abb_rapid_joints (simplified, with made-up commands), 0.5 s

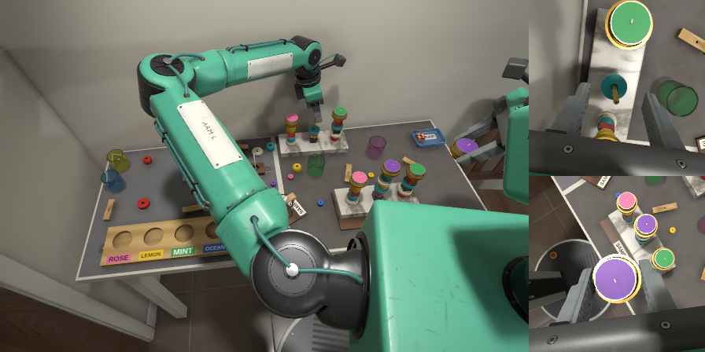R joints 125 46 -98 135 -63 56 5, 369 -54 338, 7 49 -87, 99 -13 0, 46. L joints 105 44 -114 92 109 -64 144, 650 225 158, 6 -25 -97, -97 -22 0, 54. Torso joints 634. Base. Camera -59 250 788, 57 13 -81, 15 -99 -4
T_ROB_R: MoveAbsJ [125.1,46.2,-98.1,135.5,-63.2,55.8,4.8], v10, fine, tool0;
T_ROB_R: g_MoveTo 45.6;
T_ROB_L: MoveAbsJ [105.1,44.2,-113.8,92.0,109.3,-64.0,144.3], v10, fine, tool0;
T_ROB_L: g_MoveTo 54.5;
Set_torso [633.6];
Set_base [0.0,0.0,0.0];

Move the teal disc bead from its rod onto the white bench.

T_ROB_R: g_MoveTo 32.6;
T_ROB_L: MoveAbsJ [100.1,43.5,-114.5,91.2,106.2,-59.8,144.2], v150, fine, tool0;
Set_base [0.0,-0.1,0.0];
